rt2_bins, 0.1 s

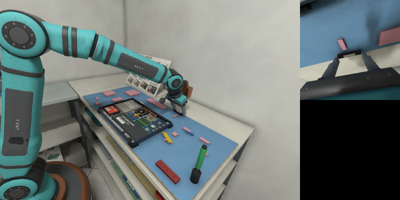R 838 -76 38, 42 6 -91, -14 99 0, 69. Camera 328 -593 431, 46 78 -43, 87 -49 5

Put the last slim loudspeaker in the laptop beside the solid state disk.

0 118 132 134 128 128 128 106
